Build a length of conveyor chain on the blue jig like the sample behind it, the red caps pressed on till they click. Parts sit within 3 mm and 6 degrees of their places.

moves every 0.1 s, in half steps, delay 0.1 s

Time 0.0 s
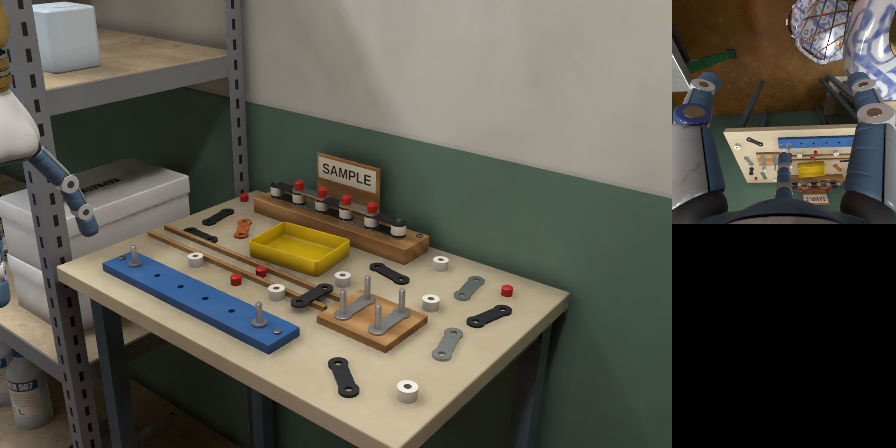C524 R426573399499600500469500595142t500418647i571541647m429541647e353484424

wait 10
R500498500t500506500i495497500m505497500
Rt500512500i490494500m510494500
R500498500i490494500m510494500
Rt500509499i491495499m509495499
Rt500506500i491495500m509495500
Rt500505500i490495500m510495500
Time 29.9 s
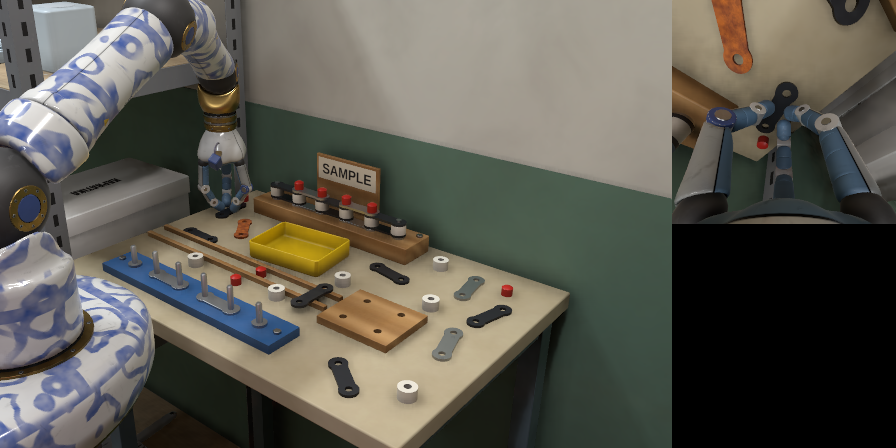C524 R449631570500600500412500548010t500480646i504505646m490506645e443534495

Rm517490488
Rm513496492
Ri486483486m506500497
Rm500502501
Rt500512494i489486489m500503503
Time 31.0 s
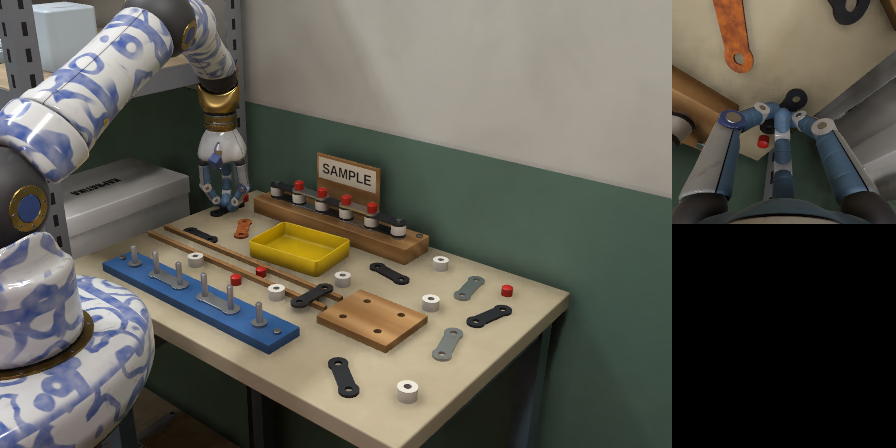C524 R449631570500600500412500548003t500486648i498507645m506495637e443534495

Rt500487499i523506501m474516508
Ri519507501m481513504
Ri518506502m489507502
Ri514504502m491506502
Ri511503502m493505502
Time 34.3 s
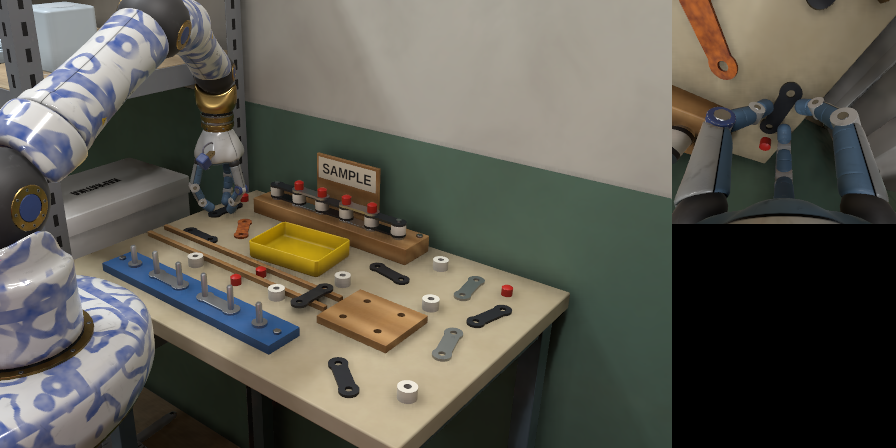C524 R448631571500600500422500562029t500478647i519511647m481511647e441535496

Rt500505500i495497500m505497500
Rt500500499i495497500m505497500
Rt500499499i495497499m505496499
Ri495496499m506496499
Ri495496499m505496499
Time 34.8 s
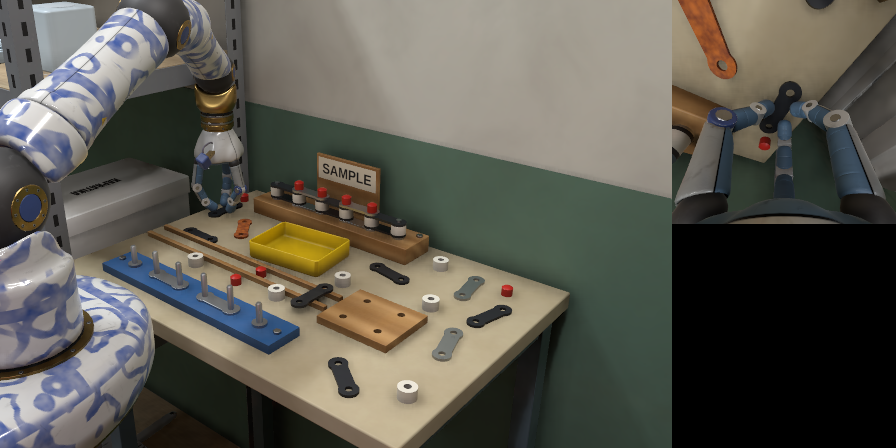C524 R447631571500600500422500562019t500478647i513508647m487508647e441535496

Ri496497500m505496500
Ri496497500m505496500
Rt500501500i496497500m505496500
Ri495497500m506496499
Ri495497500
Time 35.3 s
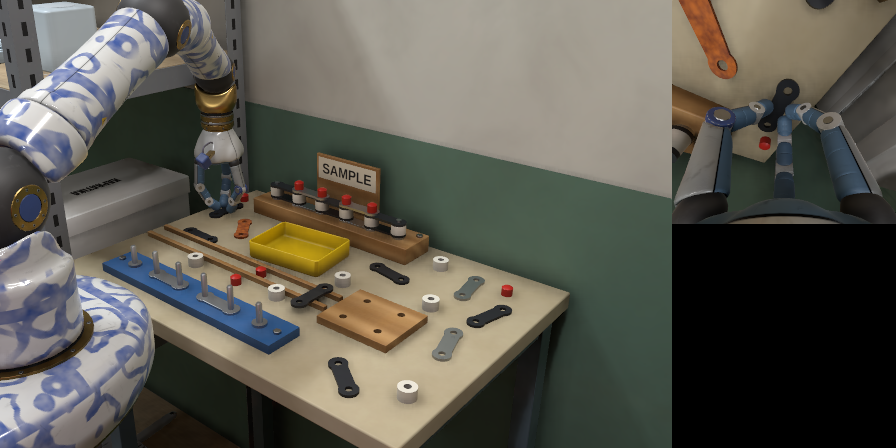C524 R448631571500600500422500562012t500477647i508505647m492505648e441535496

Rt500508497i492495495m510493494
Rt500516494i483490488m518489487
Rt500521490i477486481m524485480
Rt500519491m524486481
hold
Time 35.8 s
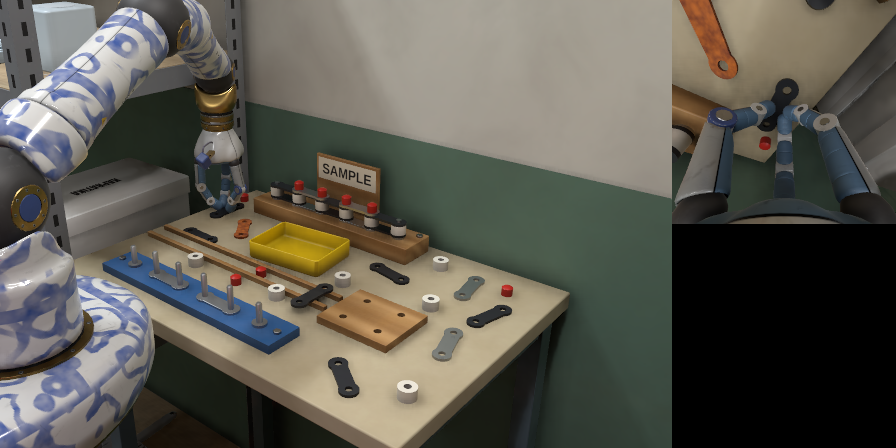C524 R448631571500600500422500562006t500480646i506504647m495504647e441535496

Rm523486482
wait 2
R500488497
R498470491500504500500
R492456467500520500500
R486454443500538500500
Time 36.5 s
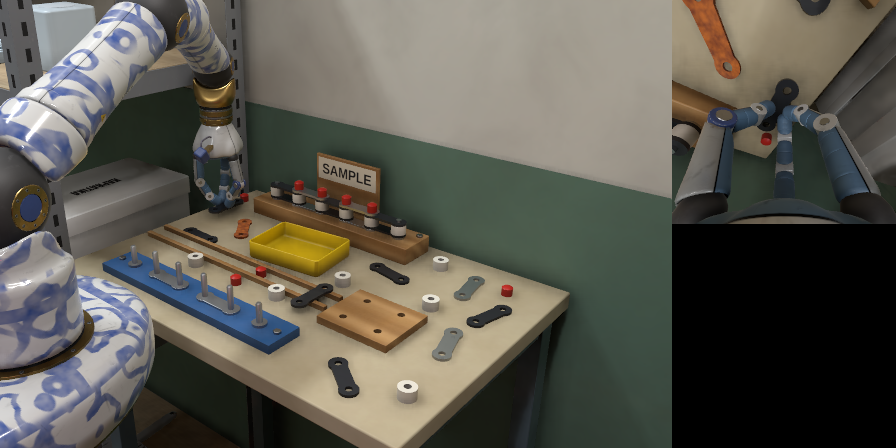C524 R447627569500600500424500564006t500480646i505504647m495504647e441532495

R482462430500550500500
R481472428499556501500
R479480427499558501500
R479482424499556501500
R479482424497556500500
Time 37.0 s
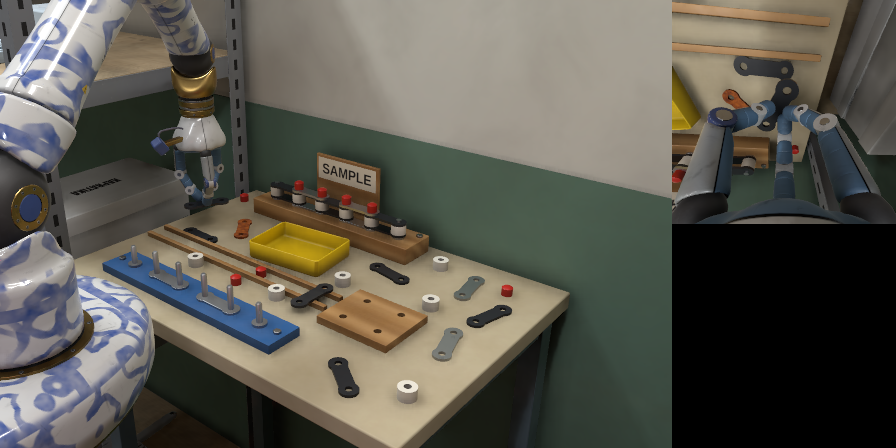C524 R442619550501600501463499593006t500480646i505504647m495504647e436513483

R481482426497556500500
R481484426499556501500
R479484424499556501500
R481482426499556501500
R481482426497556500500
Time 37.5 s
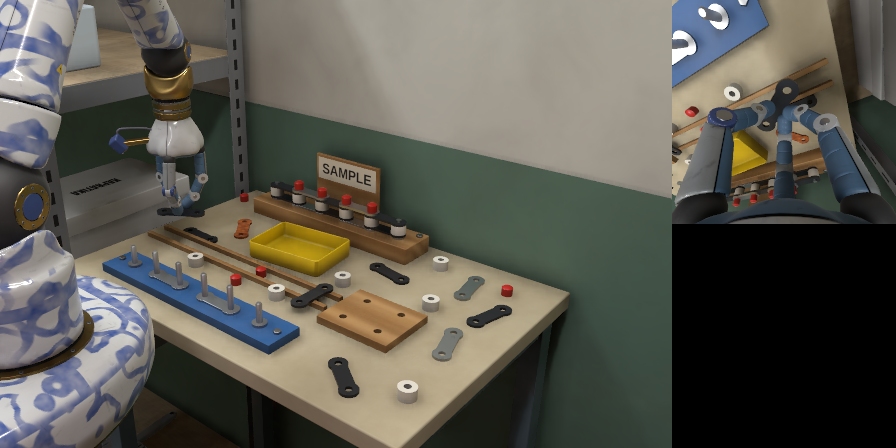C524 R437614530501600501515499599006t500480646i505504647m495504647e428499469

R481484426497556500500
R481486426499556501500
R481490426499548501500
R482498427499536499500
R485510446499520499500
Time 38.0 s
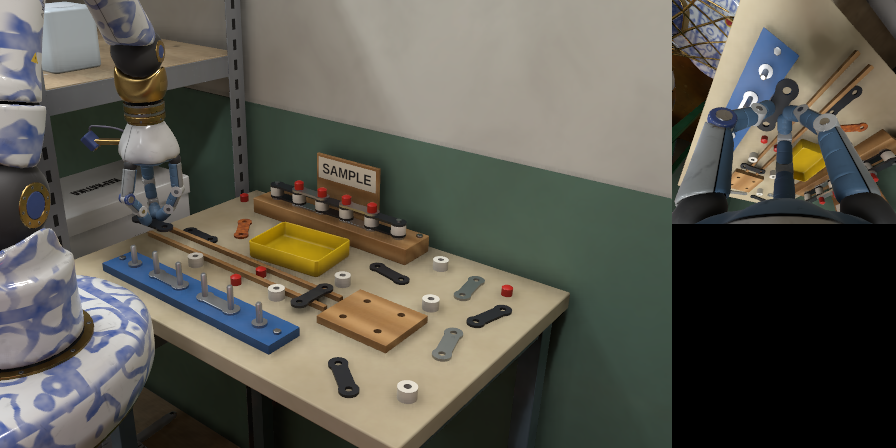C524 R431610510501600500560499580006t500480646i505504647m495504647e421490454

R491520470
R498518489
R499510496499500501500
R500504500
hold
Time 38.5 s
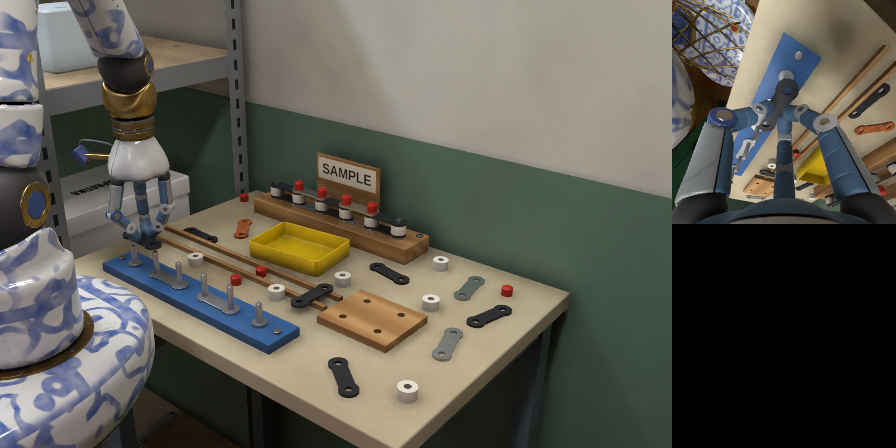C524 R429614504501600499565500576006t500480646i505504647m495504647e419489451

hold
hold
hold
R501504499
R503508500
R501512501499498501500
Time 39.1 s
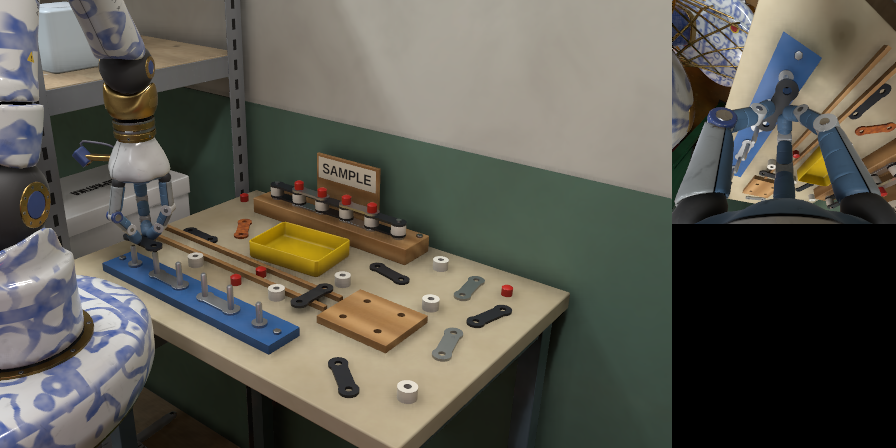C524 R430615504501600499565500576006t500480646i505504647m495504647e420489452

R501512501
R500516500
R500520500497498500500
R500526500
R500530500500500500500
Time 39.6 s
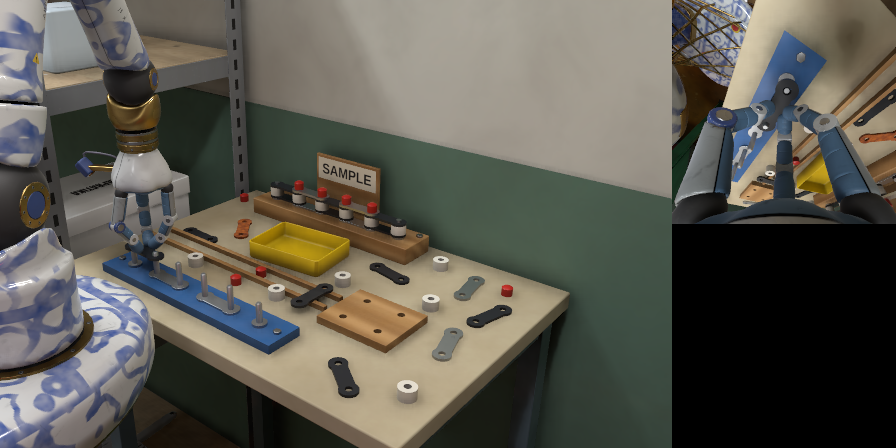C524 R430620504501600497563502577006t500480646i506504647m495504647e421491456

R500528500
R500522500i479487483m522486482
R500512500t500513494i486492489m514491489
R500504500t500504498i502501497m497501497
Rt500497500i514507500m486507500
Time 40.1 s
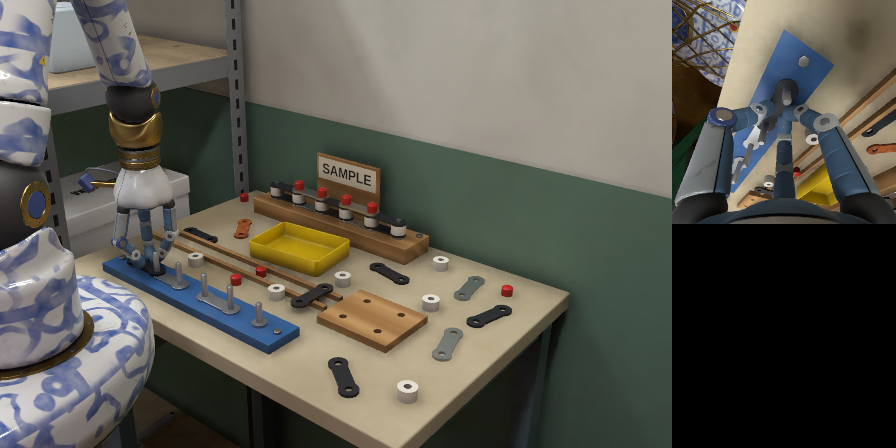C524 R430625504501600498564501577006t500480646i506504646m495504647e422494461

Rt500496501i515508501m485508501
Rt500495501
hold
hold
hold
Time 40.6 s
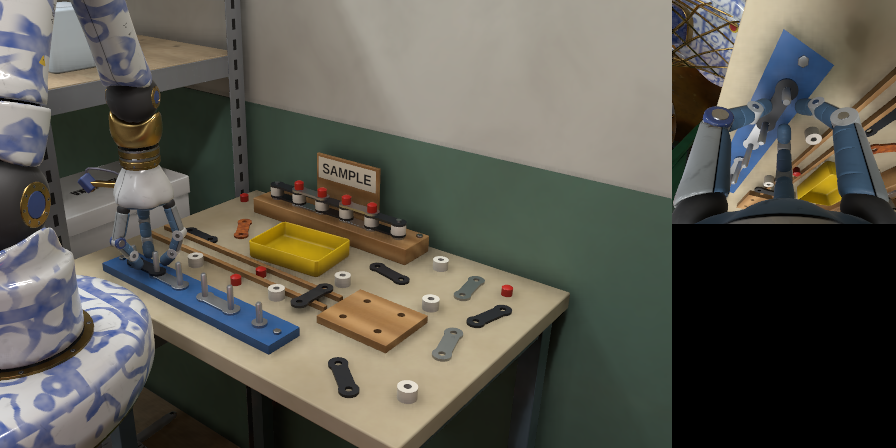C524 R430625504501600498564501577031t500476647i520512647m480512647e422494461

R500482500t500501500
R501462499t500499500i501501500m499501500
R504446499
R514440501t500499500
R545452502500502500500
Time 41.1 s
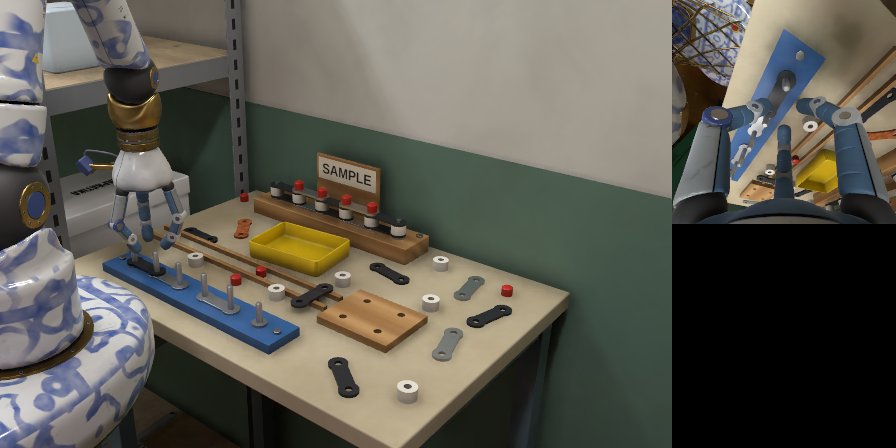C524 R431617504501600498564501577034t500474647i522513647m479513647e421491455

R578470502500504500500
R599488504500506500500
R607500505500508500500
R610504505500508500500
R609506504501506499500
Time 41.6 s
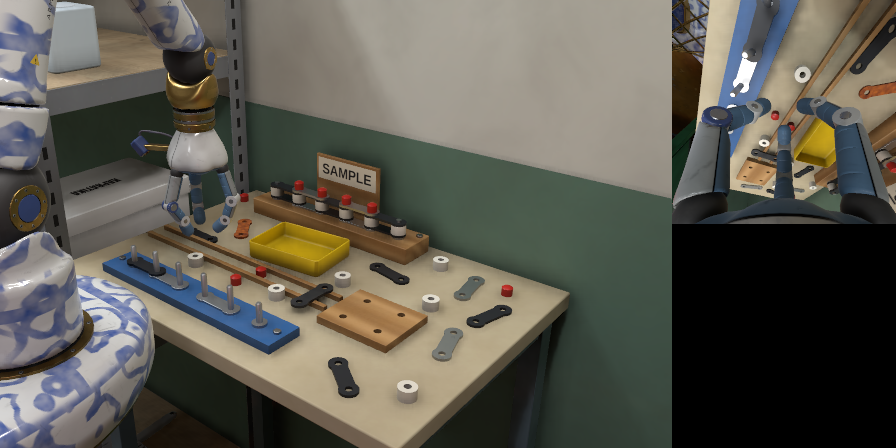C524 R454611505500600498568502574034t500474647i522513647m479513647e426491453

R607506505501506499500
R607506505500508497500
R607506505500508497500
R609506504501508499500
R609506504501508499500
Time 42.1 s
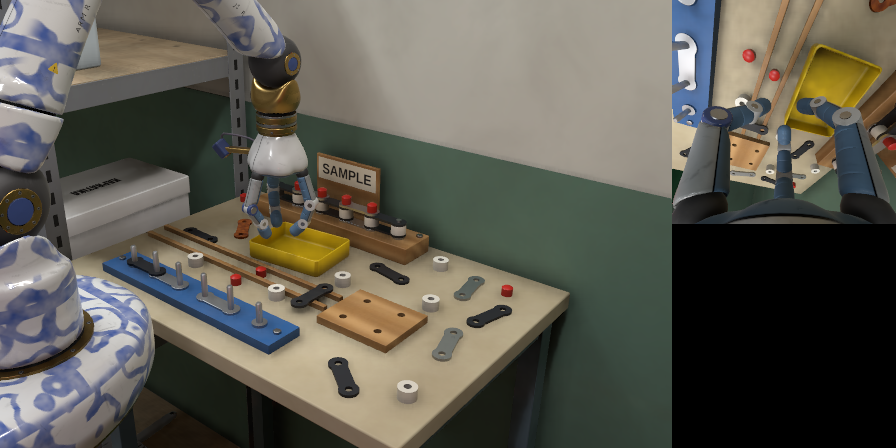C524 R483613505500600499572501569034t500474647i522513647m479513647e440497459

R610506505501508499500
R607506505501506499500
R606508503501506499500
R599510504501506499500
R585514504501504499500
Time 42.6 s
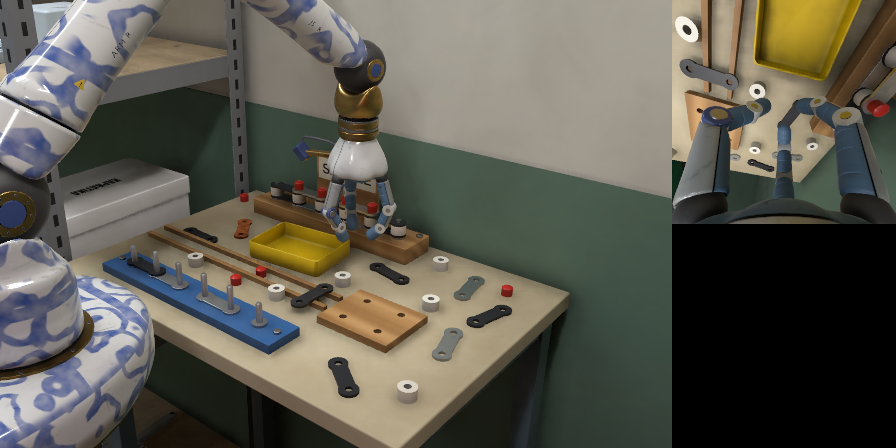C524 R512615506499600499577501564034t500474647i522513647m479513647e456508464

R562520503
R540522502
R518516502
R506508500501502499500
hold
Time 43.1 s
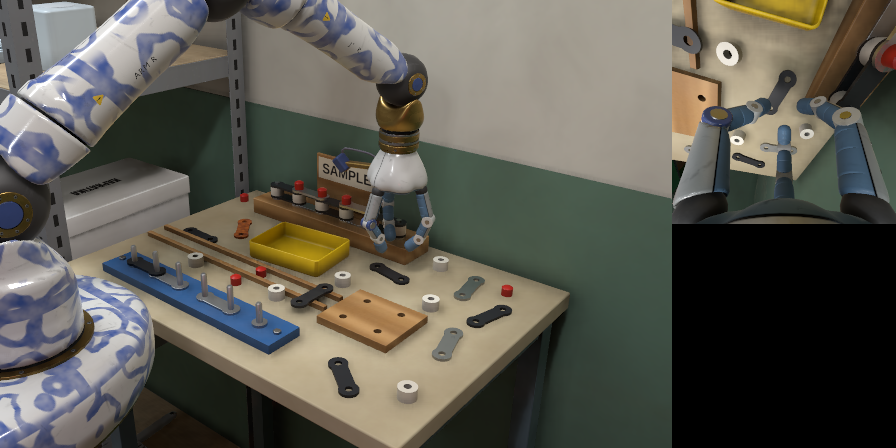C524 R525620507499600500577501563034t500474647i522513647m479513647e466518466

hold
hold
hold
R500500500
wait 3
R497516497
R496532496
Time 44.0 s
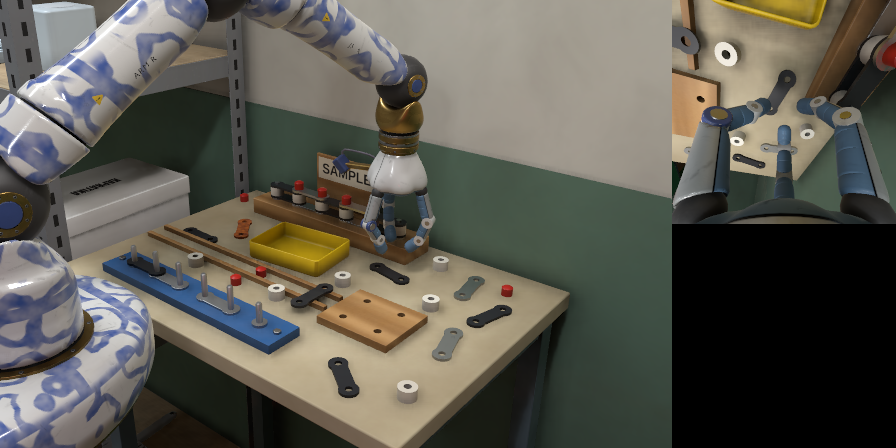C524 R525620507500600500578500563034t500474647i522513647m479513647e466518466

R497542497
R499544499
R500534500
R500518500
R500508500
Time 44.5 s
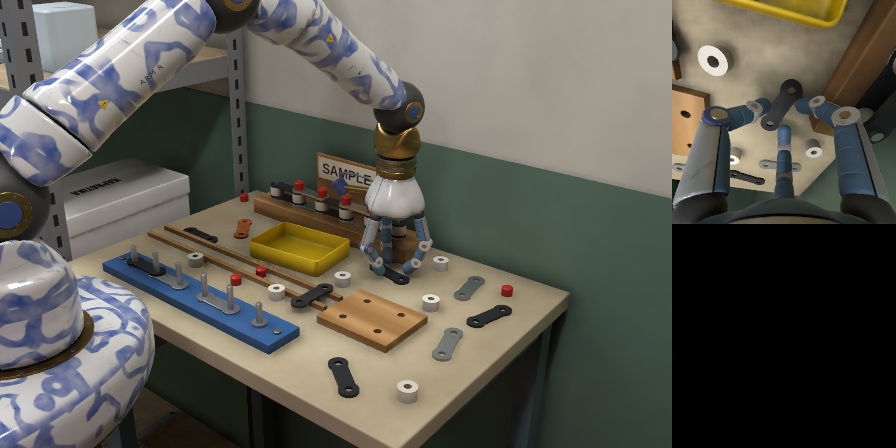C524 R524630506500600500578500563034t500474647i521511646m479513647e468522468

R501504501499500499500
Ri501503500m499500500
R501502501500500500500t500505500i496500500m504497500
Ri496499500
Rt500505500m505497500
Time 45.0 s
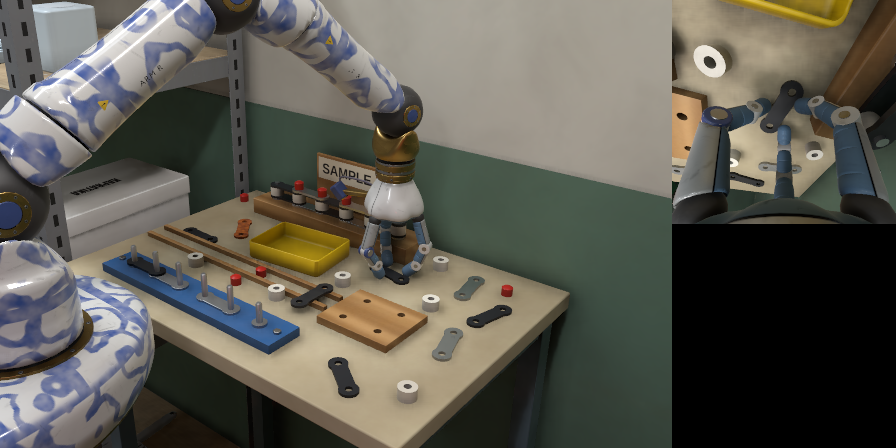C524 R524631506500600500577500563032t500475647i521510646m479512647e468522468

R500502500t500505500i496499500m505497500
Rt500501500i496498500m505497500
Rm505497500
Ri501500500m505496499
Ri501500500m505496499
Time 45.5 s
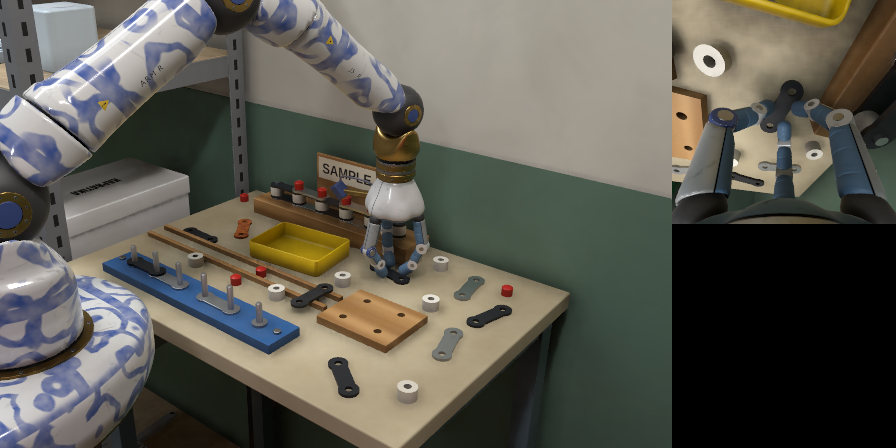C524 R524631506500600500577500563022t500479647i515509647m485509647e468522468

Rm505496499
Rm501499500
Rt500507497i493496497m507495496
hold
Ri493496497
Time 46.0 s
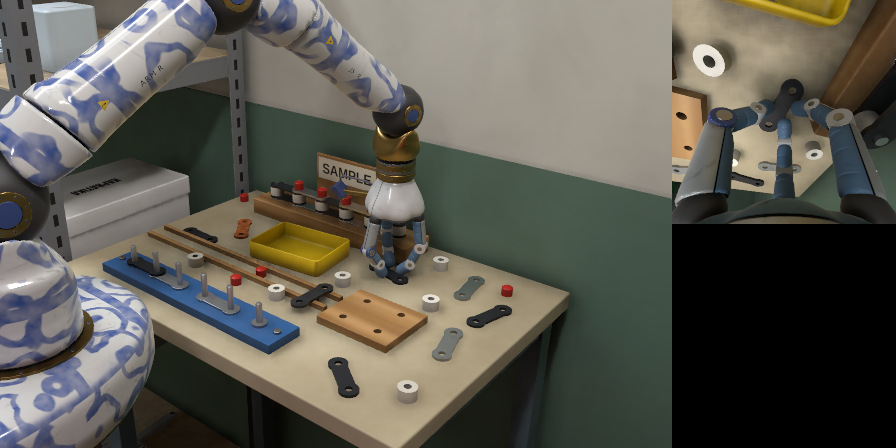C524 R524631506500600500578500563019t500479647i515509646m489508647e468522468

Rt500504499i495496498m505495497
Rt500505498i495496497m506494496
Rt500506498i495495497m506494496
Rt500507497i495495496m507493495
Rt500508497i495494496m507493495
Rt500509496i494494495m508492494
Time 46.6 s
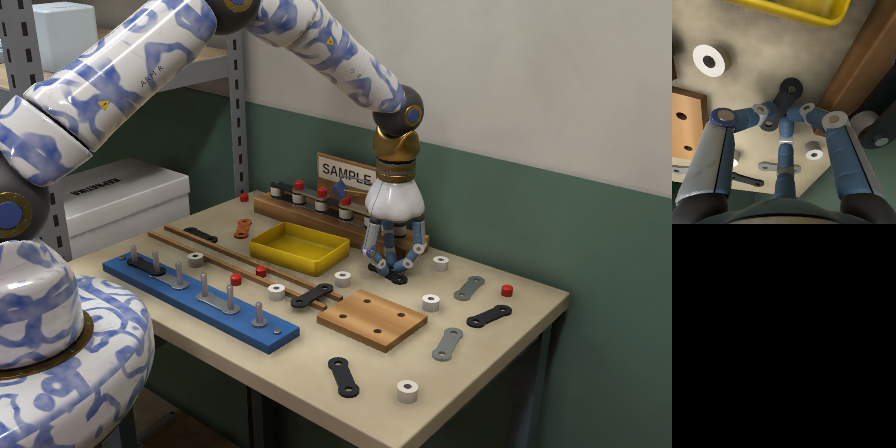C524 R524631506500600500578500563009t500482645i508507644m494507644e468522468

Rt500510496i493493495
Ri493494495m509491493
Rt500510495i493497496m509489492
Rt500511495m510488491
Ri495499498m511487491
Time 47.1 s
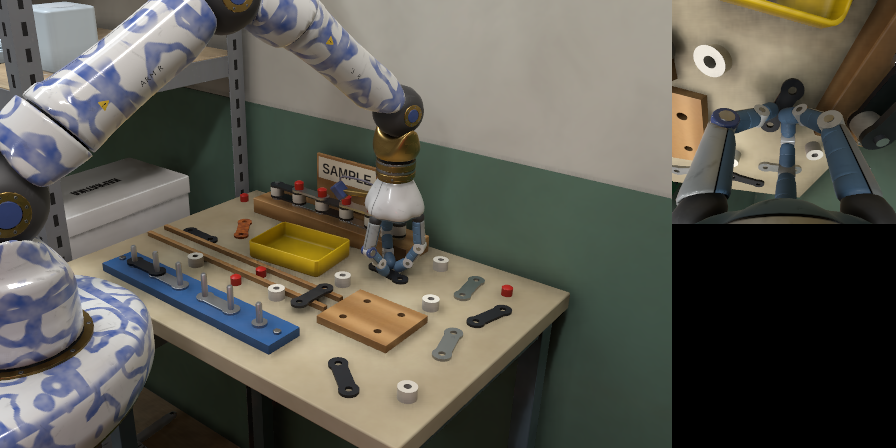C524 R524631506500600500578500563003t500484645i503499639m496509644e468522468

Rt500509496i498501500m508488493
Rt500502499i507507505m498494498
Rt500493501i517512507m486501501
Rt500490502i520514508m482503503
Rt500489502m482506503
Rt500490503i511507504m490503502
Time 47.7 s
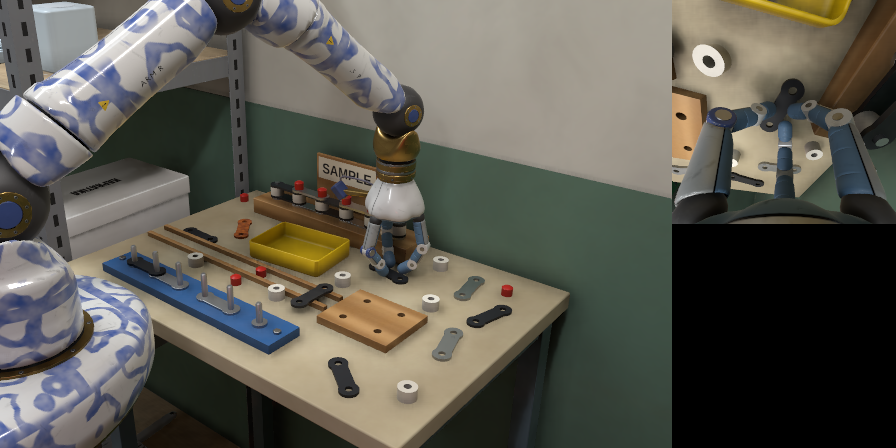C524 R524631506500600500578500563022t500479646i514507644m484510646e468522468

Rt500497501i510506504m496501501
Rt500501500i510507504m500499500
R500498500i509507504
R501488501i507506503
R500474503i505505502
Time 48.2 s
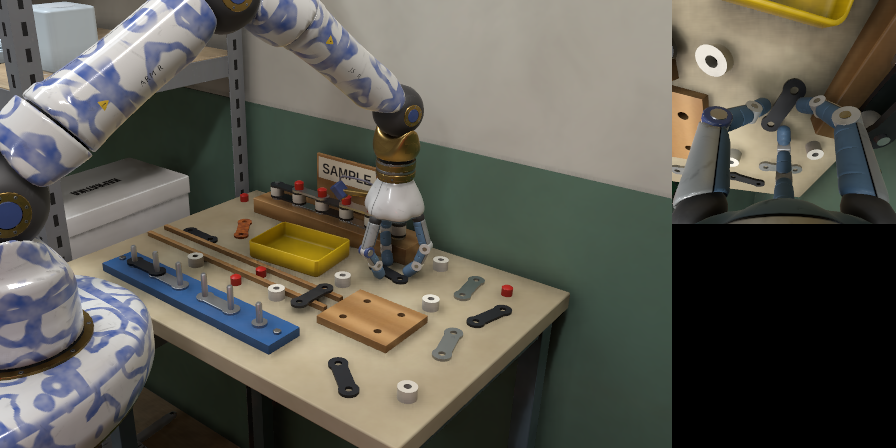C524 R524630505500600500577500563035t500475647i523512647m478513647e468522467

R500462503
R500462500i501503500
R501468499i496498498
R500478500i495497498
R500486500
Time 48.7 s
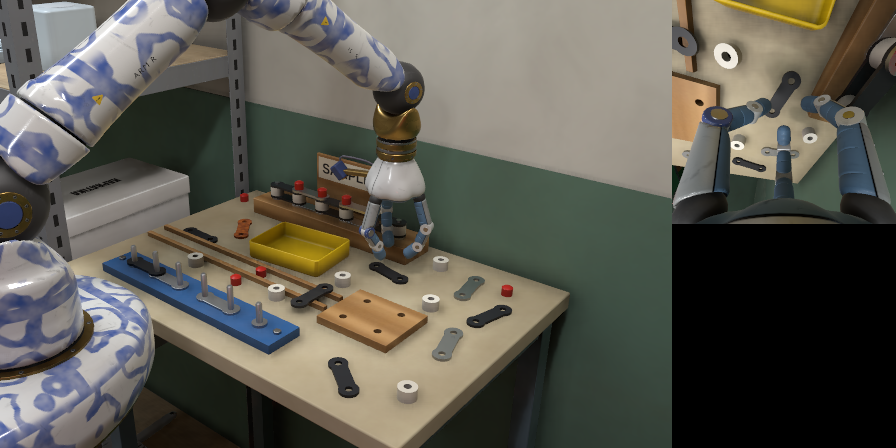C524 R524622506500600500578500563037t500475647i525515648m478513647e466518466

R500492500i498498499
hold
hold
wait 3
R497516500500502500500
R496534501
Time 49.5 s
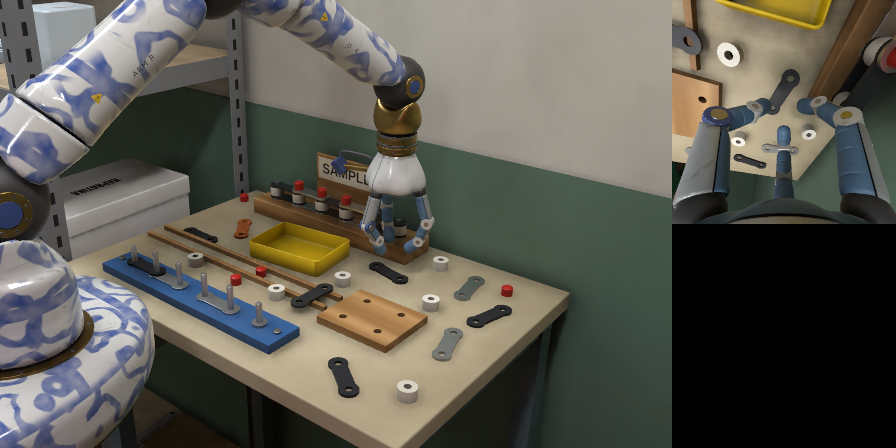C524 R524620506500600500578500563035t500475647i522513646m478513647e465517466

R499544501500502500500
R501542501500502500500
R500532500
R501518501
R501510501
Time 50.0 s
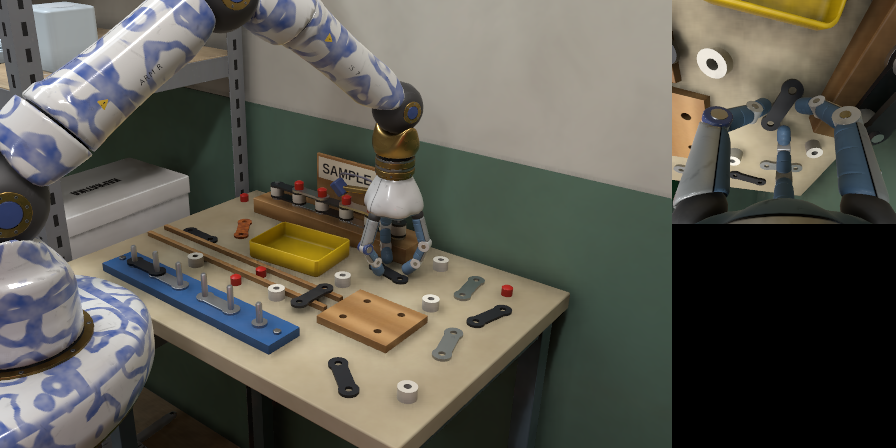C524 R524630506500600500579500562033t500475647i521510646m478513647e468521468

R500508500i502504502
Rt500505500m505497500
hold
Rt500505500i503504502m505497500
Rt500505500m505497500
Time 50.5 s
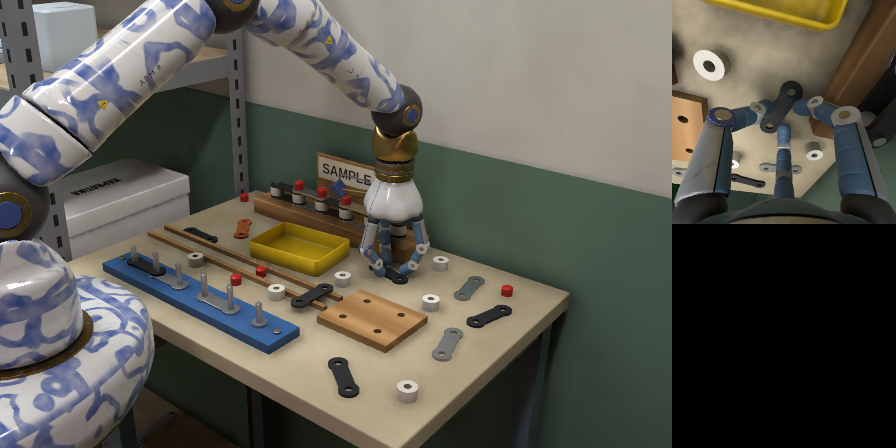C524 R524631506500600501579500562026t500479647i519509644m482510647e468522468

Rt500501500m505497500
Rm505497500
Rt500499499m506496499
Rm506496499
Rt500504498i499502501m505496497
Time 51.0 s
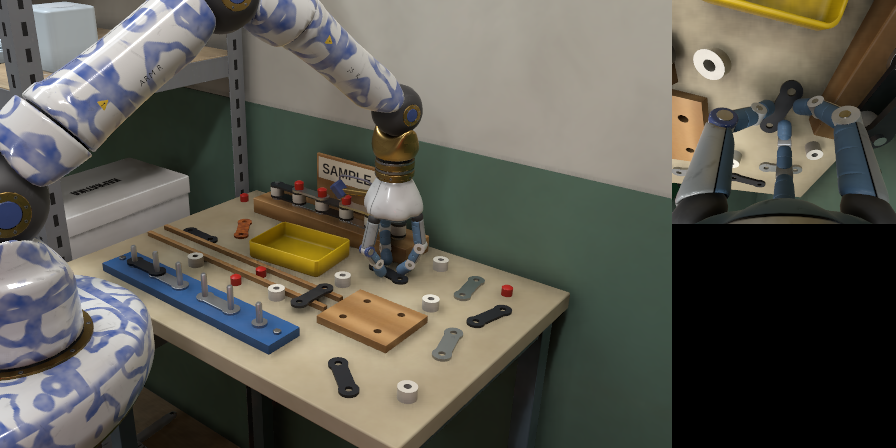C524 R524630506500600500579500562023t500479647i520509644m487509647e468522468

Rt500507498i495500500m507494496
Rt500508498i494500499m507494495
Rt500506498i494499499m507494495
Rt500506498i493498498m507494495
Rt500506497i495498498m507492494
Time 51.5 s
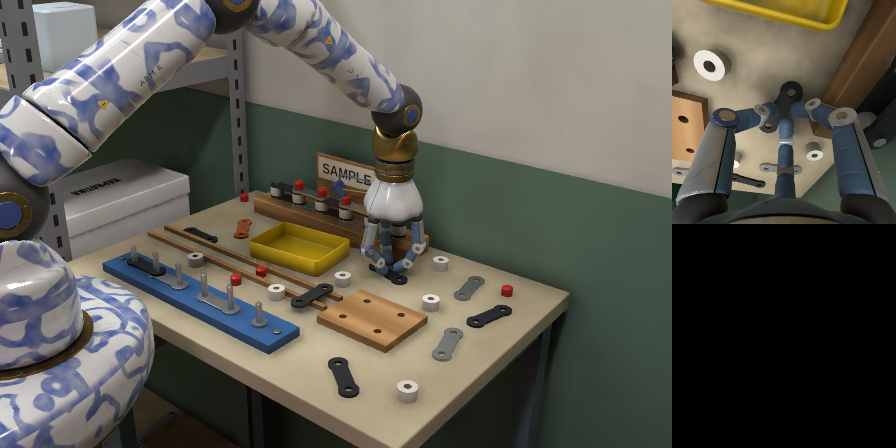C524 R523631506500600500579500562014t500484645i515508644m492508645e468522468

Rt500507497i496498498m508491494
hold
Rt500508497i497498499m508490494
Rt500509496i497498498m509489493
Rt500510496i496498498m509489493
Rt500511495i496498497m509488492
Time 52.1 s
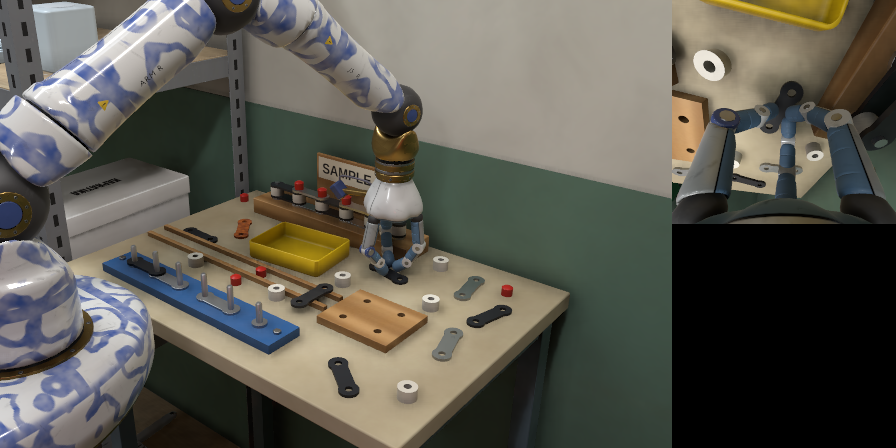C524 R524631506500600500579500562008t500484645i509505641m496509644e468522468

Ri496498498m510487492
Rt500512494i495498497m510486490
R499504499i495498498m511486490
R493502493t500513493i495499497m511485489
R492500488
R491500487
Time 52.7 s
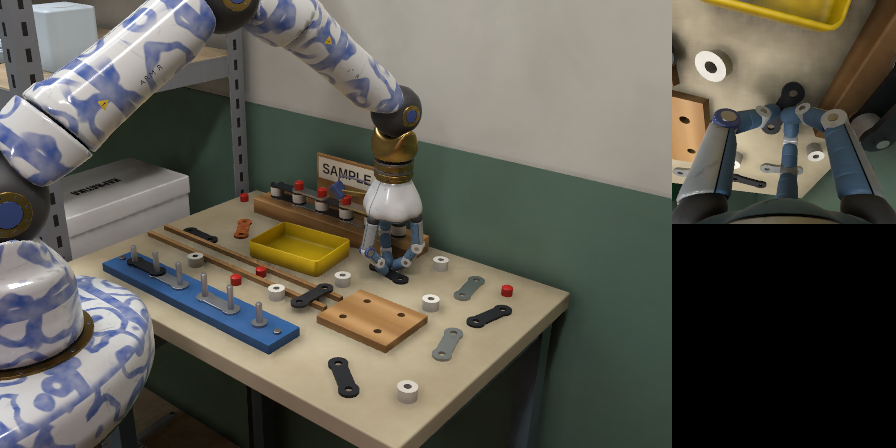C524 R523631506500600500579500562004t500487644i505501638m499512643e467521468

R493500490t500510495i499502501m510488491
R495500494t500501499i507506505m499495497
Rt500490502i515511509m486502503
R500500500t500486503i518512509m480505504
Rt500485504m481507505
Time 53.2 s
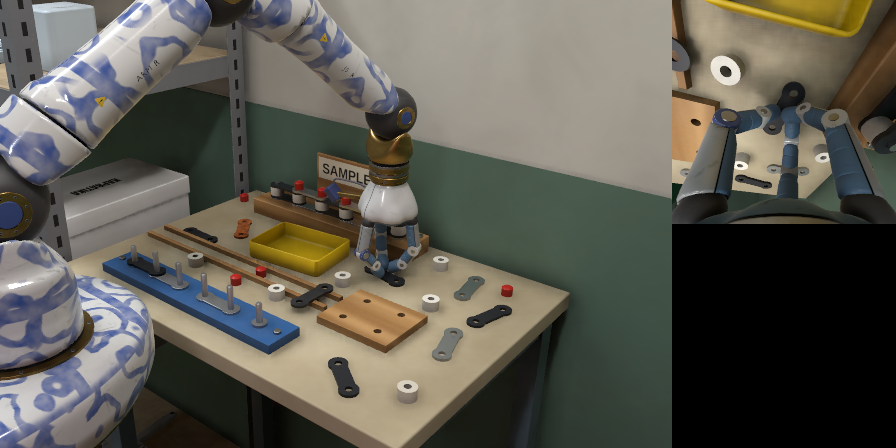C524 R521631503500600500579500562008t500486644i510504641m497511642e467519467

Rt500492502i510506504m482505504
Rt500498500i509506503m491498501
Ri509507503m497497500
R500494500t500501500i510506504
R500476500i510506503
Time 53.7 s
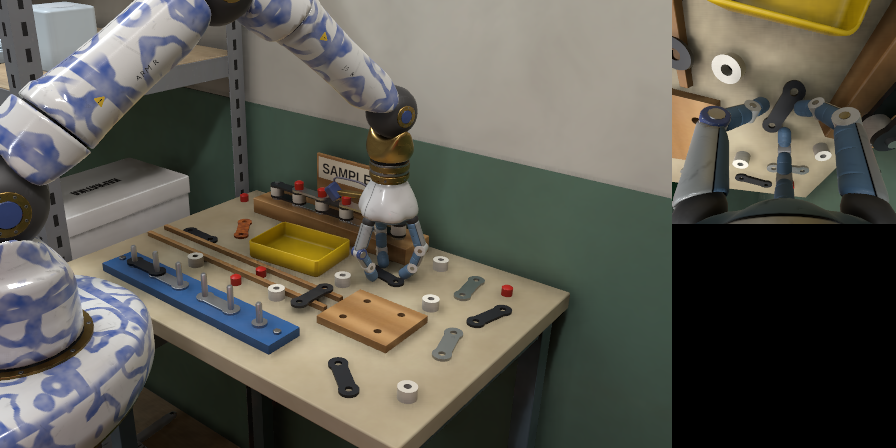C524 R522630503500600500579500562036t500473647i519511645m476514647e467519466

R500460500i503501501m501499500
R500454500500502500500i497498499
R500464500
R500480500i496498499
R500492500
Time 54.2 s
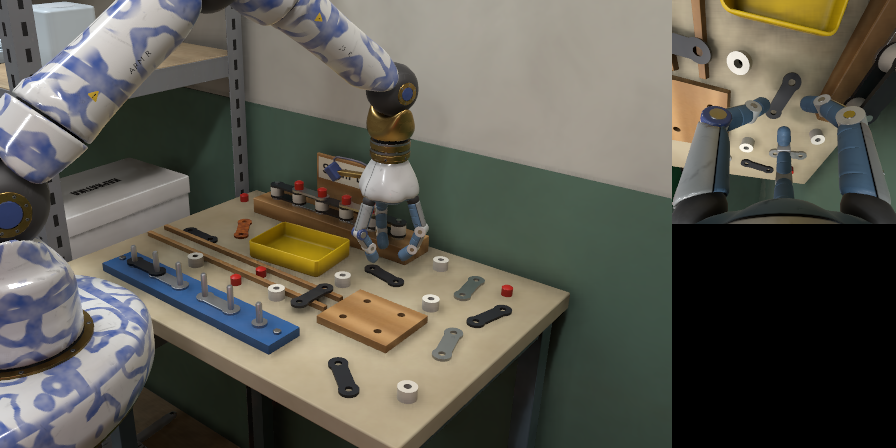C524 R522622503500600500579500561039t500473647i525515647m477513647e464515465

hold
hold
hold
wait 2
R501516501
R503532503500498500500
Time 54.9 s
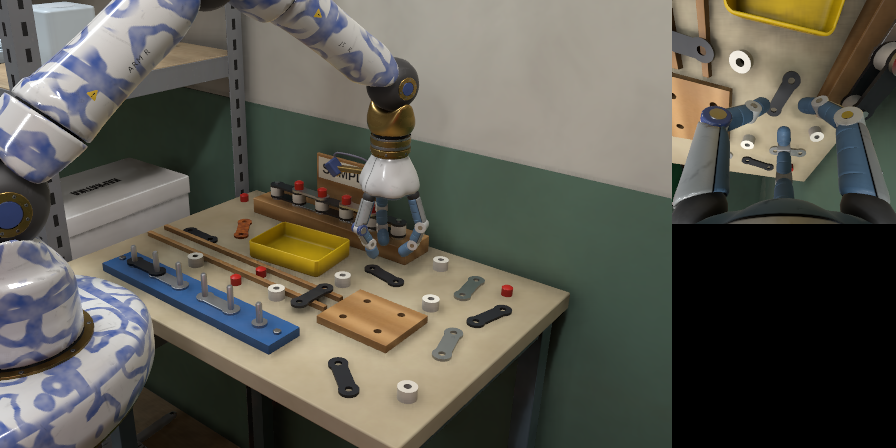C524 R522621504500600500579500561038t500473647i523514647m477513647e464515465

R503542503
R501542501
R500532500
R500518500
R500508500
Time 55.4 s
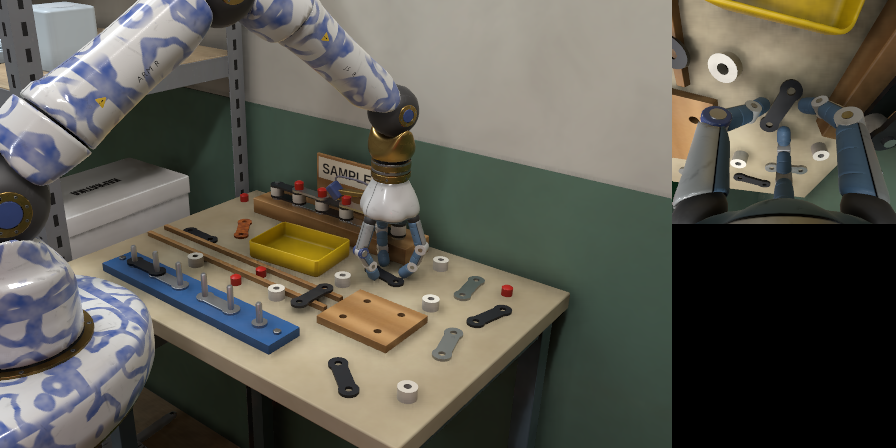C524 R522631504500600500579500562038t500473647i523514647m477513647e467520467

Rt500503500i497498500m502499500
Rt500505500i495497500m504498500
hold
Rt500505500i495497500m504498500
Rt500505500i495497500m504498500
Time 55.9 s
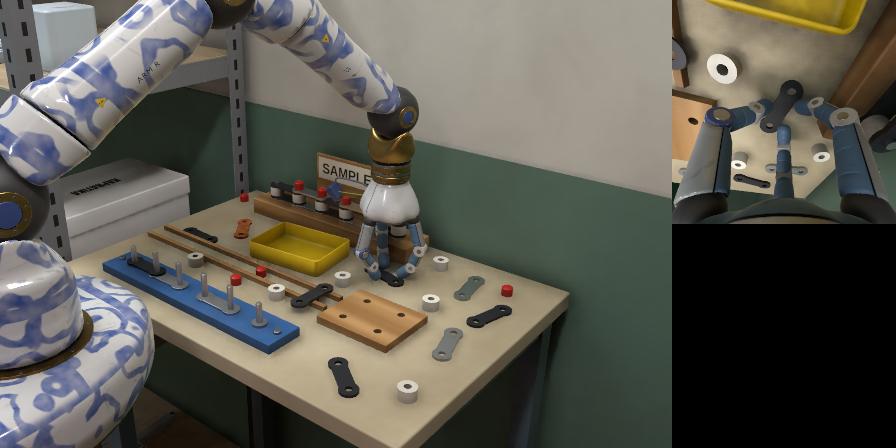C524 R522631504500600500579500562029t500477647i519511647m480512647e467520467

Rt500505500m504498500
Rt500501500i495497500m504497500
Ri495497500m504497500
Ri495496499m504497500
Ri495496500m505497500
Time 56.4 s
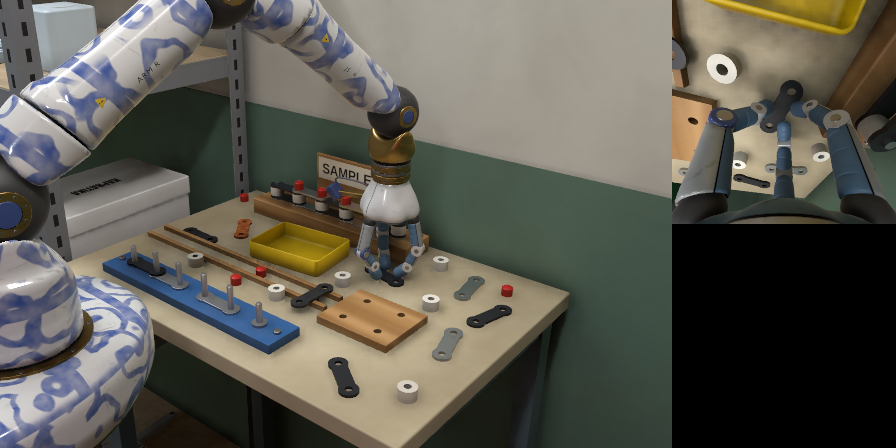C524 R522631504500600500579500562021t500479647i514509647m485509647e467520467

Ri495496499
Ri495496499m505497499
Ri494496499m505496499
Ri499498499m505496499
Rt500502499i498498499m501499499
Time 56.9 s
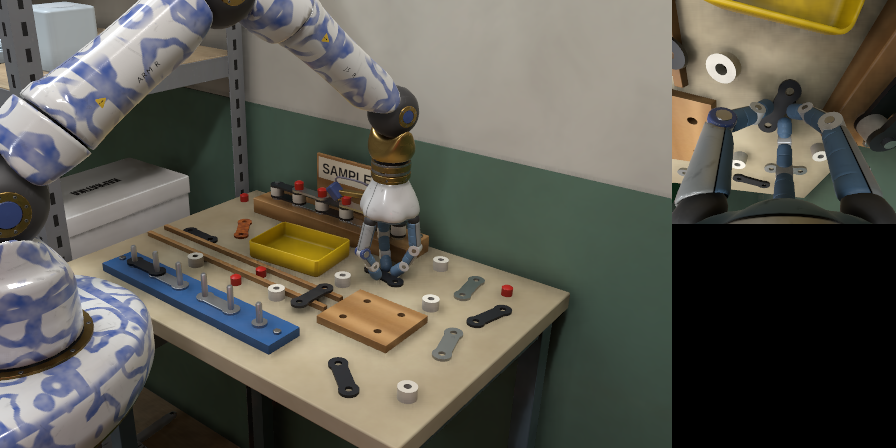C524 R522631504500600500579500562014t500478647i509507647m490507647e467520467

Rt500508497i493494495m506496496
Rm505495496
Rm506495496
Rt500506498i493494496m506495496
Rt500506498i493493495m507494496
Rt500507497i492493494m507494495
R499502499t500508497i491492494m508493495
R499488499i490492493m509492494
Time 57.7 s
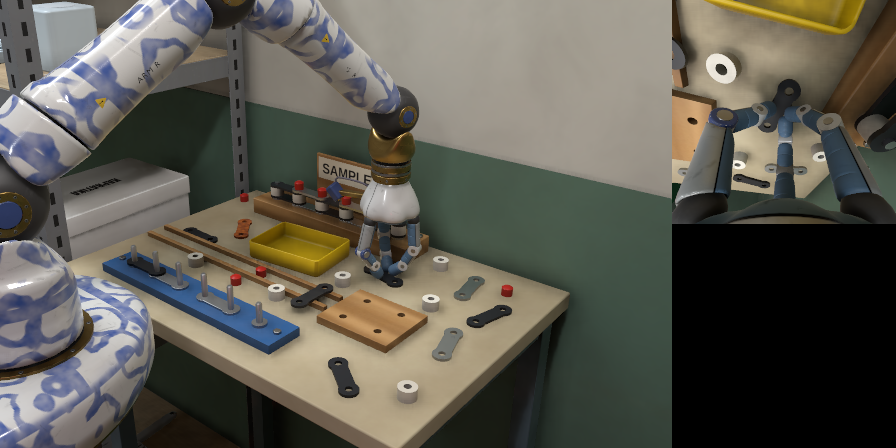C524 R522631504500600500579500562008t500481646i506506646m493506645e467520467

R492472497500498500500t500509496i489491492m510492493
R466456490500496500500t500511495i488491492m511492492
R438452483500494500500t500512494i488491491m512492491
R417460478500492500500t500513494i487491490m513491491
R409470475500492500500t500514494i486490490m514491491
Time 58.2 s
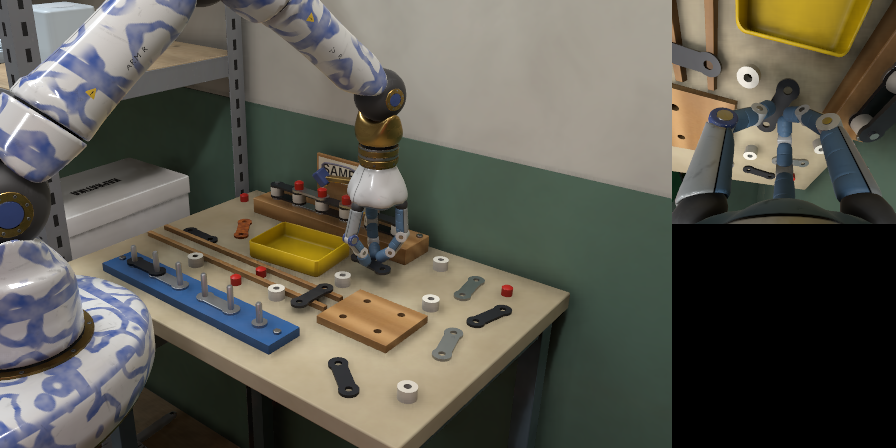C524 R515623502500600500577500564007t500480646i505505645m494505645e461512464

R405476473499492501500t500515493i485490489m514491490
R403478474499490501500t500516492i484489488m515490489
R402480476499490501500t500517492i483489487m516490488
R401480474499490501500t500518491i482488486m517489487
R402480473499490501500m518489487
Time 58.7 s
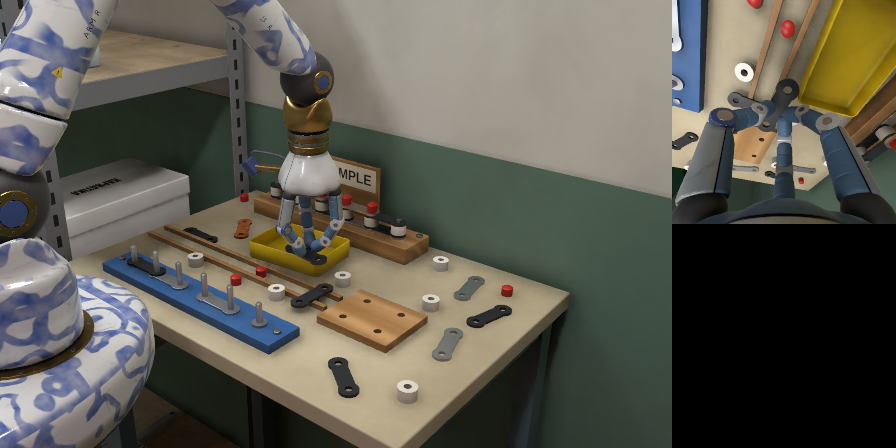C524 R490616496501600500572499570007t500480646i505504645m494504645e444497456

R402480473499492501500
R403480474500492503500
R406482475500490503500
R413490476499492501500
R424500480499496501500
